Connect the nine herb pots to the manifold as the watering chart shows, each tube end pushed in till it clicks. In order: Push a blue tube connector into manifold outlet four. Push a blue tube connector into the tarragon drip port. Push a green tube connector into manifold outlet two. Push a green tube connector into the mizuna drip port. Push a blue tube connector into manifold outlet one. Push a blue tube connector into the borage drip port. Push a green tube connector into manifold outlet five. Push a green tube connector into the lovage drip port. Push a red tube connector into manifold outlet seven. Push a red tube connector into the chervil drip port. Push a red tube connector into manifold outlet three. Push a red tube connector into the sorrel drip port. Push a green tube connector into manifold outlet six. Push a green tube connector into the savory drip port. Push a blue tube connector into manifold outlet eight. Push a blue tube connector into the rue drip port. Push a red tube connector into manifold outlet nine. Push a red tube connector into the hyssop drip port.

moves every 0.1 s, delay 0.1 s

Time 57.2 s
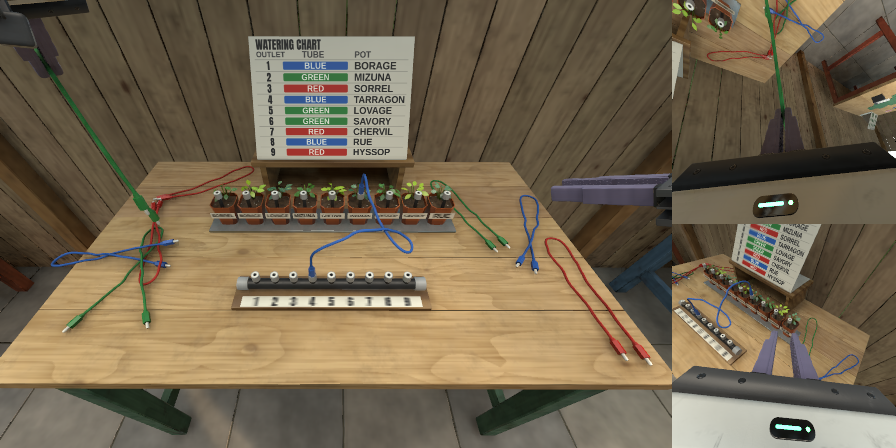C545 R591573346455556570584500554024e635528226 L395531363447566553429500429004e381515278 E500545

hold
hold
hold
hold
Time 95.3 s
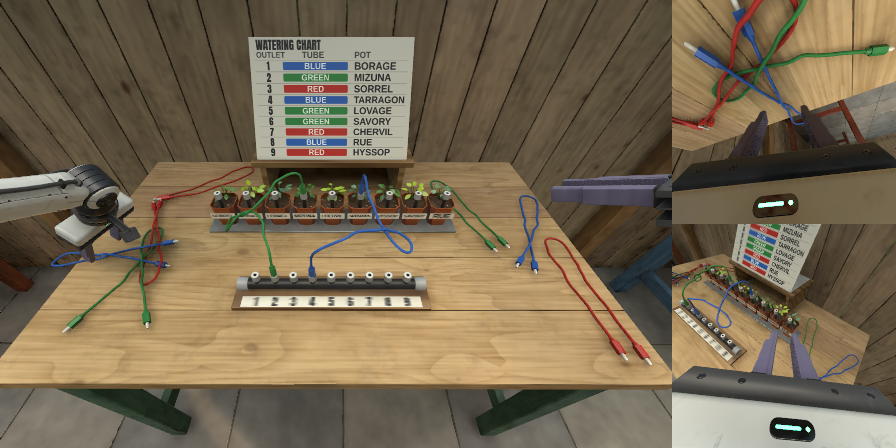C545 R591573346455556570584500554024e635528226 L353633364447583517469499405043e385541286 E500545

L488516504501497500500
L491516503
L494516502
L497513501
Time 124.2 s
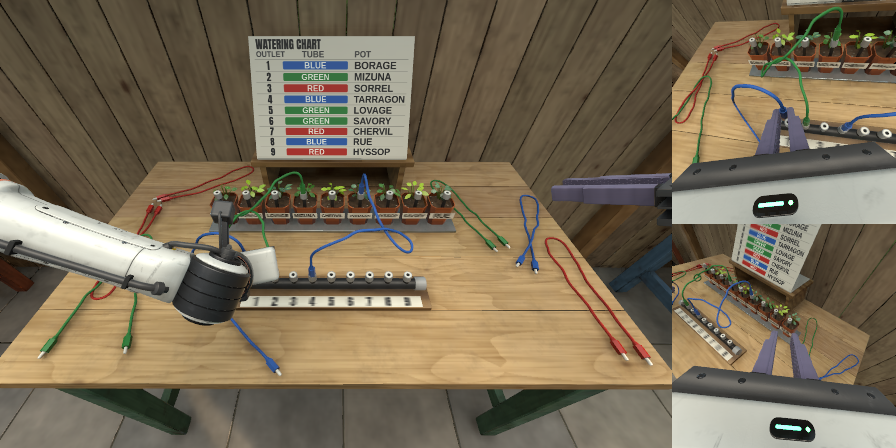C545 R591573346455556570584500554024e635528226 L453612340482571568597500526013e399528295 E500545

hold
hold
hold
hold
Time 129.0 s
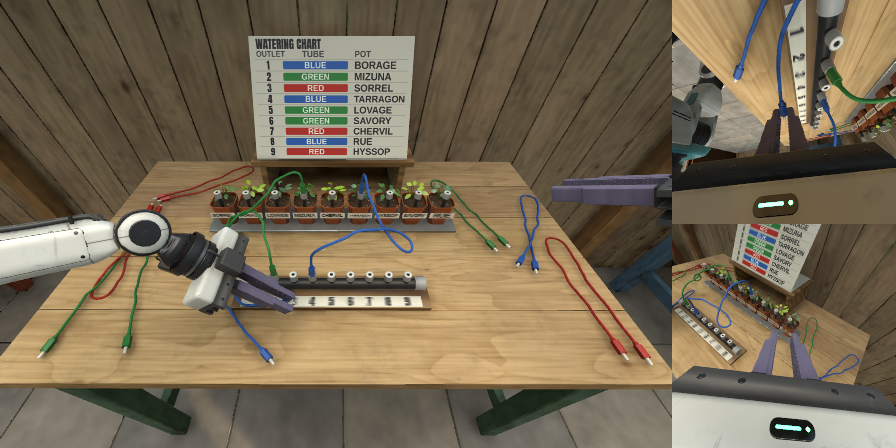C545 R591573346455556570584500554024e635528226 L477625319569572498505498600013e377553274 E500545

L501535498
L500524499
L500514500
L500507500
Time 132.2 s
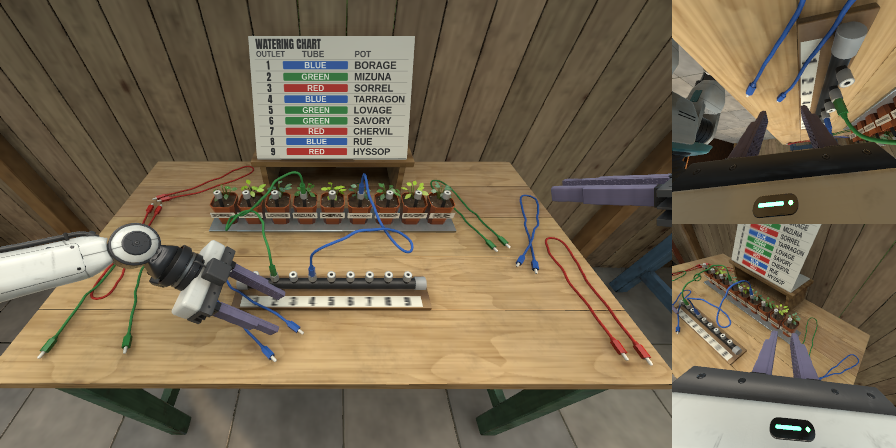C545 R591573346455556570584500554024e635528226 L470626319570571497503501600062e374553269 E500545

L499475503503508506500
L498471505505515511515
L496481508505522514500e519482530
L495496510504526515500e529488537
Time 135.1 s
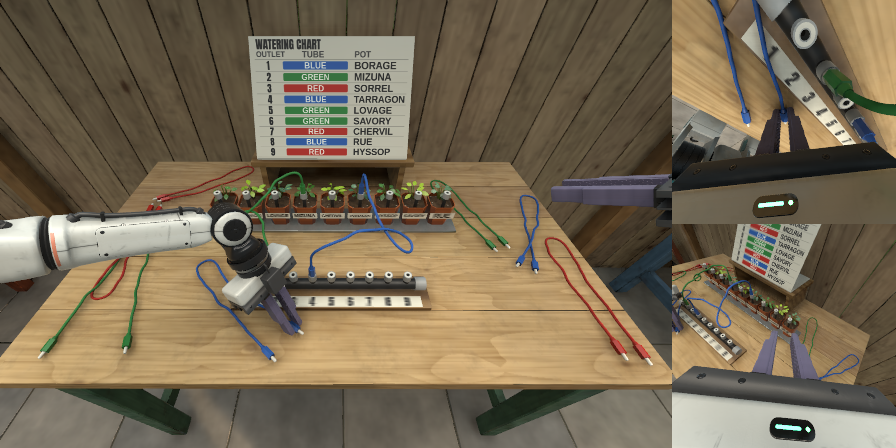C545 R591573346455556570584500554024e635528226 L475641318531593479554501584013e396553292 E500545

L500483501504501502500
L500471501512505504500
L498462503521509508500
L494461508527511512500
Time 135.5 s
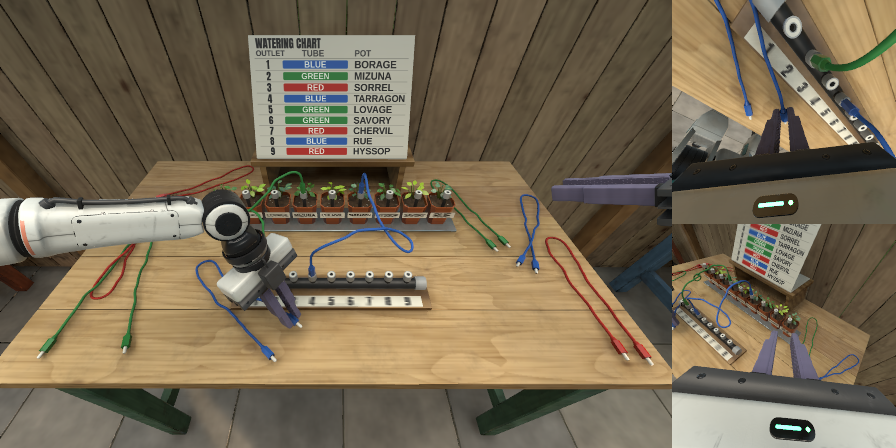C545 R591573346455556570584500554024e635528225 L475629319523597495560489579013e394543292 E500545

R500500500 L491464512529513514500
L488468515530514517500
L487471517530513519500e515476509
L485473519529512520500e519478510
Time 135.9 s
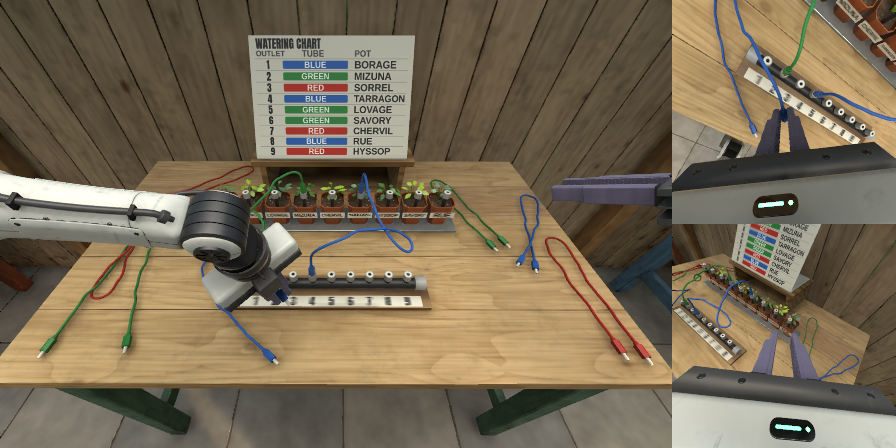C545 R591573346455556570584500554024e635528226 L470614325503593537579475556013e396531294 E500545

L483474521529512522500e524482512
L481476522528511524500
L478477524527510524500
L473485526525508524500
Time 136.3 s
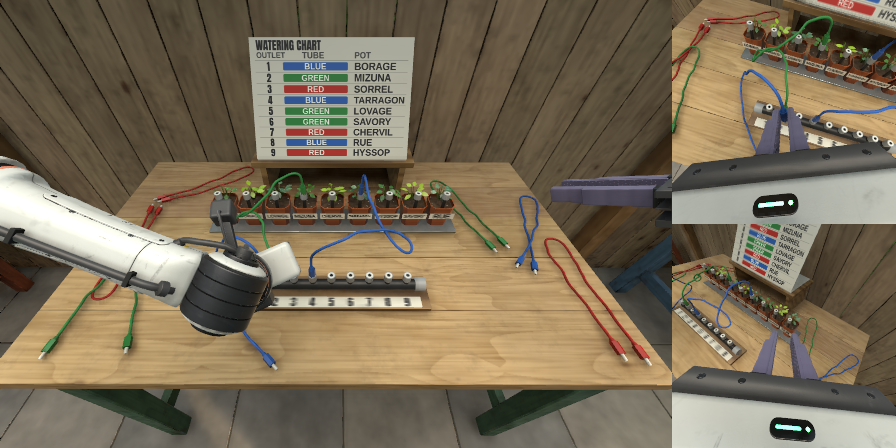C545 R591573346455556570584500554024e635528226 L462604334484567573594487532013e406526299 E500545

L471494526521505521500e518504507
L480508518513502513500
L491517508505501505500e504519503
L497516501e498518501
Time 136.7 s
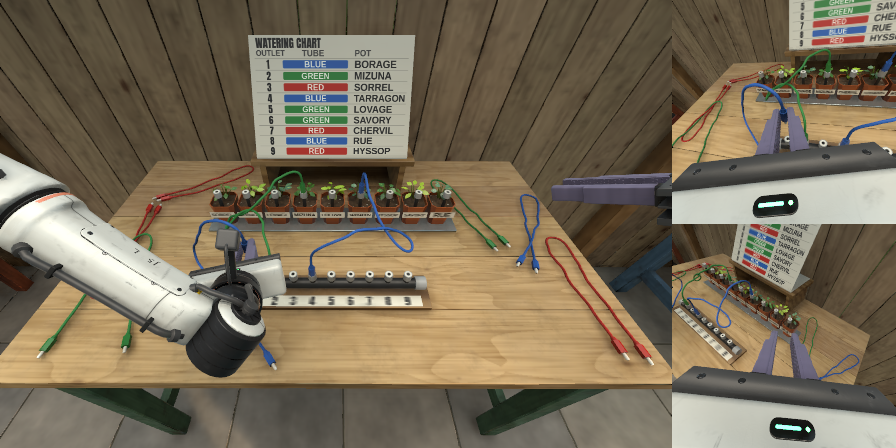C545 R591573346455556570584500554024e635528225 L453606342477546586597500526013e411530301 E500545

L499510499e495514499
Le497507499
hold
hold
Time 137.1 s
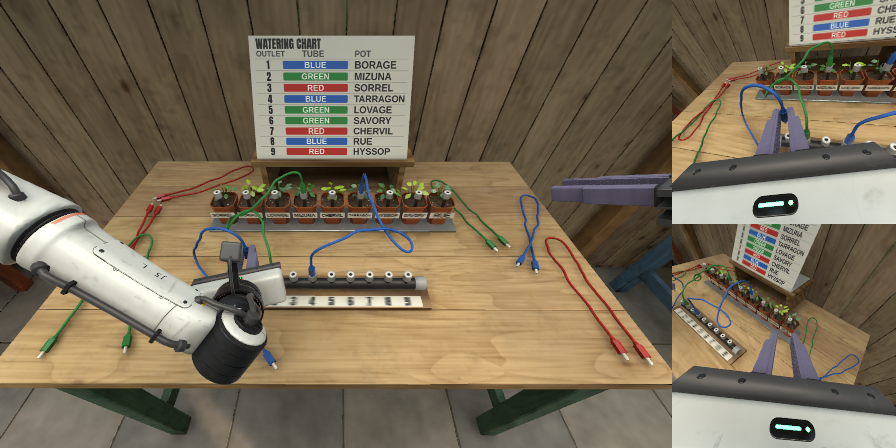C545 R591573346455556570584500554024e635528226 L453608342477546586597500526013e410534301 E500545

hold
hold
hold
hold
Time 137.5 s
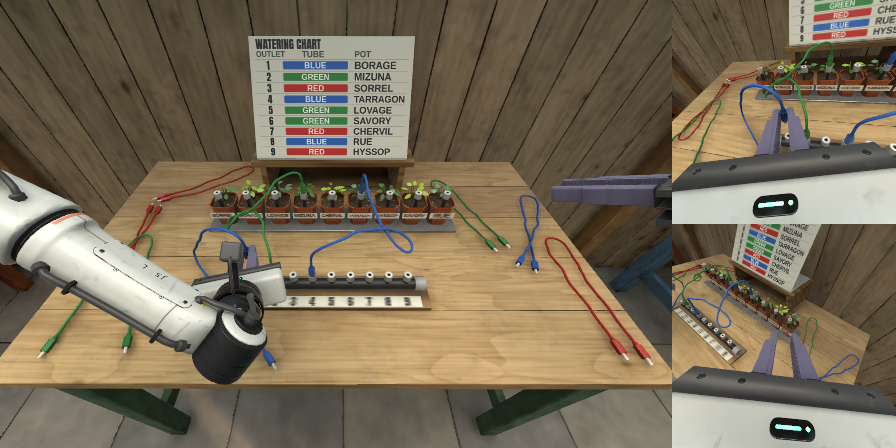C545 R591573346455556570584500554024e635528226 L453608342477546586597500526013e410534301 E500545

hold
L500508500494500499500
L500517500489500498500e484506494
L499521501490500497500e485512493
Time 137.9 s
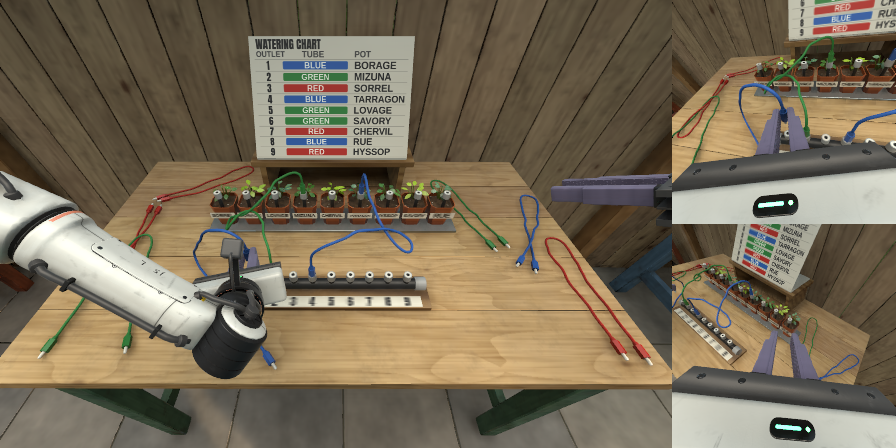C545 R591573346455556570584500554024e635528226 L453612342477553581596501526013e407535300 E500545

L499521500494500498500e492514496
L500517500497500499500e497509499
L500512499e500507500
L500509499e498509499
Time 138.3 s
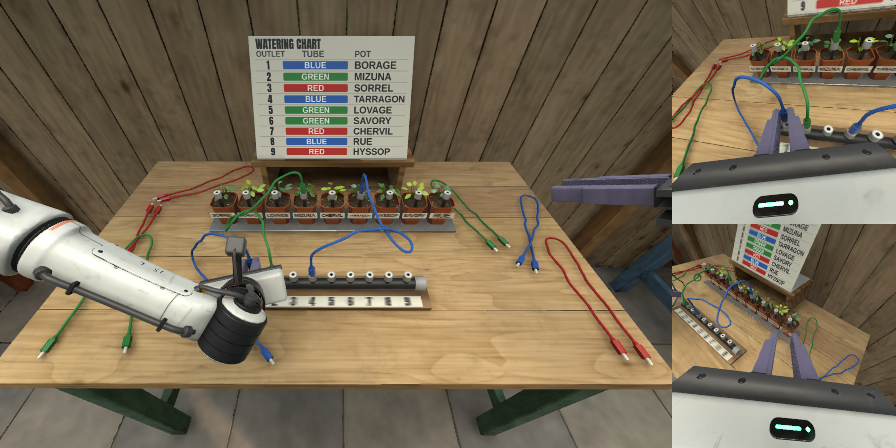C545 R591573346455556570584500554024e635528226 L453619342478559578596501526013e405539299 E500545

L500506500e497510498
L500503500
hold
hold
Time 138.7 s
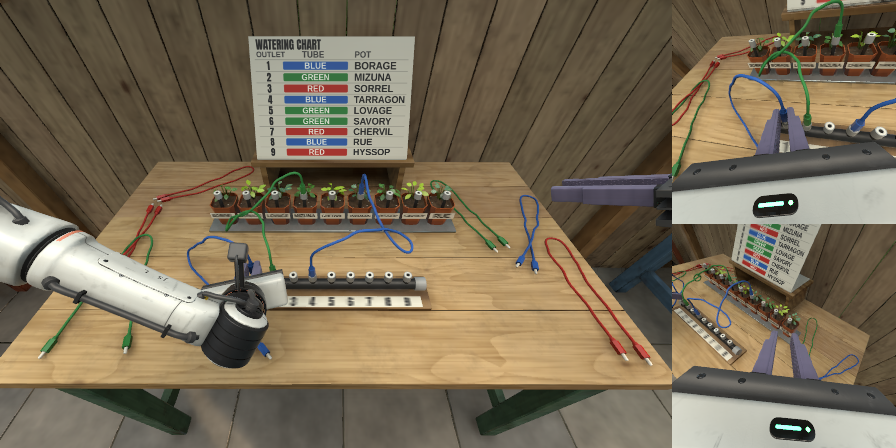C545 R591573346455556570584500554024e635528226 L453621342478559578596501526013e404542298 E500545

hold
hold
hold
hold
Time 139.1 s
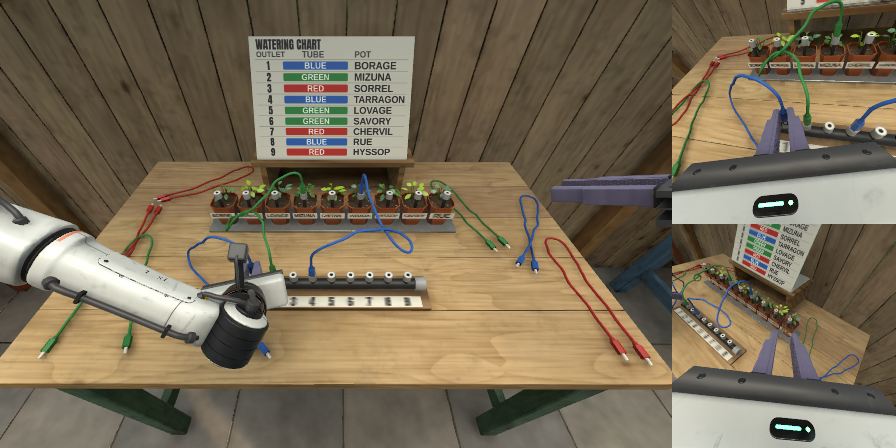C545 R591573346455556570584500554024e635528226 L453621342478559578596501526013e404542298 E500545

L500501500
L500503500
L500504500
L500505500
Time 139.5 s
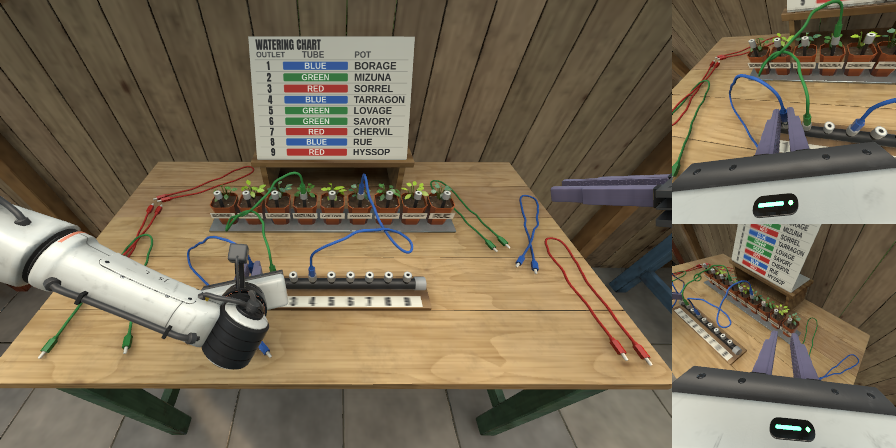C545 R591573346455556570584500554024e635528226 L453622342478558579596500526013e405543299 E500545

hold
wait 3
L500504499
L499504498
L498504499
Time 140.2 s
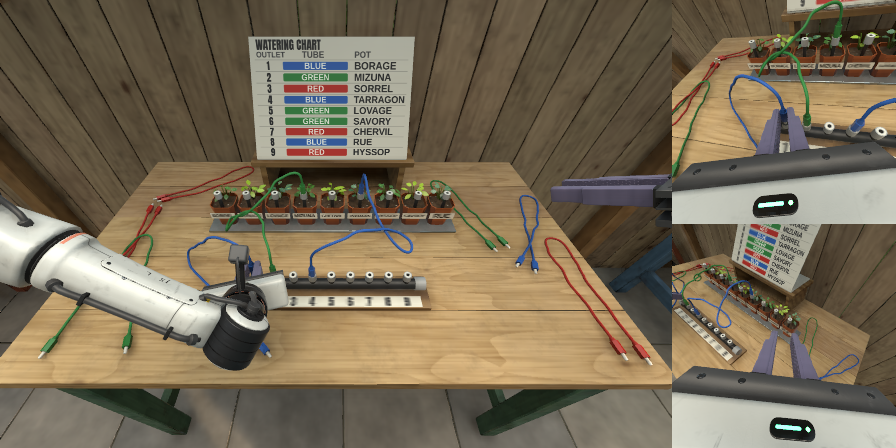C545 R591573346455556570584500554024e635528226 L453622342478558579596500526013e405543298 E500545

hold
L499505499
hold
L499505500
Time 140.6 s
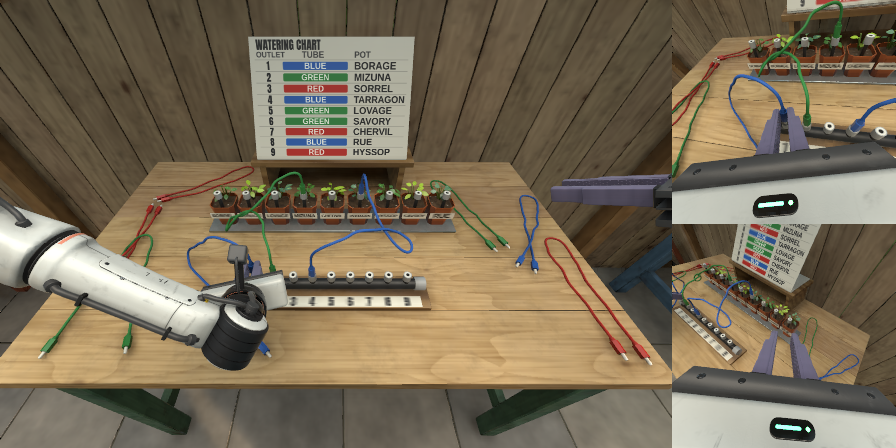C545 R591573346455556570584500554024e635528226 L453622342478558579596500526013e404543299 E500545

L500504499
hold
L501505498
L501504497
L500504497
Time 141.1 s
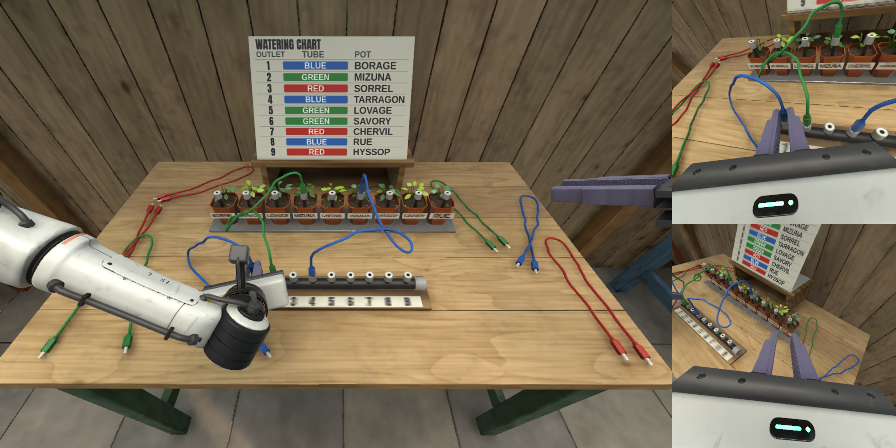C545 R591573346455556570584500554024e635528226 L453622342478557579596500527013e405543298 E500545

L500505498
hold
L500505498
L500504498
L500505497499500500500
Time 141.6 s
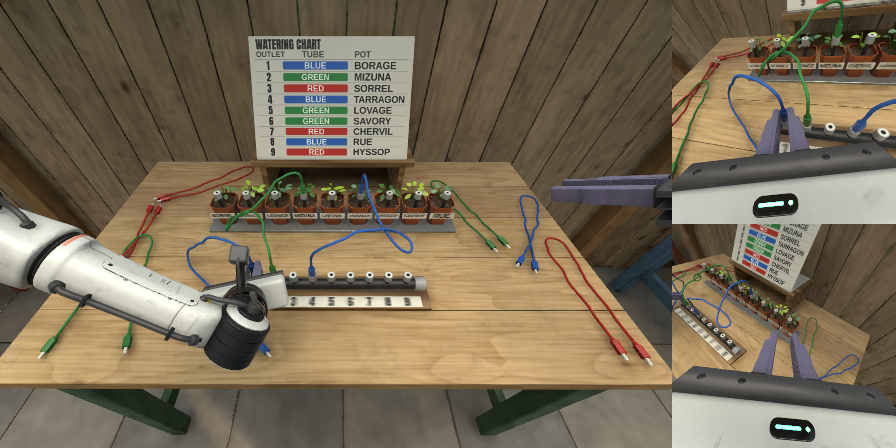C545 R591573346455556570584500554024e635528226 L453623343478557579596500527013e405544298 E500545

L500505498500500500500
L500506499
L500507499500500500500
L500508499
